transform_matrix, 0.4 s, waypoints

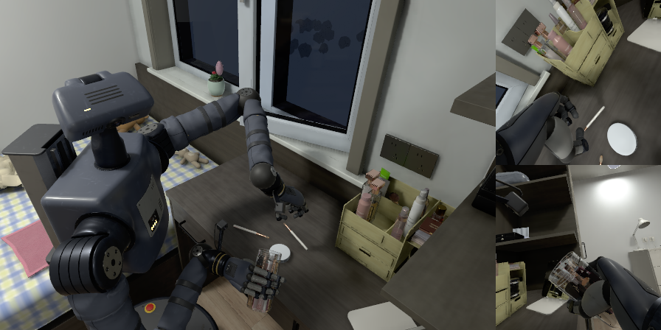R 444 -70 128, 94 -2 -35, 23 -73 64, 37, tips 15 21 125, 21 84 128, 4 63 125, -13 78 122, -28 82 109. L 491 153 132, -7 11 -99, -94 -33 3, 10, tips 18 -29 106, 18 -64 108, 6 -44 74, -10 -40 66, -21 -39 59. Base. Camera 402 -620 880, -5 82 -57, 100 6 0
right matrix: 0.267 0.227 0.936 0.444 0.682 -0.731 -0.018 -0.070 0.680 0.644 -0.350 0.128; gripper: 0.037; thumb: 0.015 0.021 0.125; index: 0.021 0.084 0.128; middle: 0.004 0.063 0.125; ring: -0.013 0.078 0.122; little: -0.028 0.082 0.109
left matrix: 0.321 -0.944 -0.074 0.491 -0.938 -0.328 0.109 0.153 -0.128 0.034 -0.991 0.132; gripper: 0.010; thumb: 0.018 -0.029 0.106; index: 0.018 -0.064 0.108; middle: 0.006 -0.044 0.074; ring: -0.010 -0.040 0.066; little: -0.021 -0.039 0.059
base: 0.000 0.000 0.000

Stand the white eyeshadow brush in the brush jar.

right matrix: 0.269 0.227 0.936 0.444 0.682 -0.731 -0.019 -0.070 0.680 0.644 -0.351 0.129; gripper: 0.022; thumb: 0.014 0.053 0.118; index: 0.020 0.071 0.127; middle: 0.004 0.054 0.122; little: -0.027 0.075 0.110
left matrix: 0.519 -0.853 0.054 0.510 -0.848 -0.522 -0.093 0.221 0.108 0.002 -0.994 0.048; index: 0.018 -0.065 0.107; middle: 0.006 -0.043 0.073; ring: -0.010 -0.040 0.065
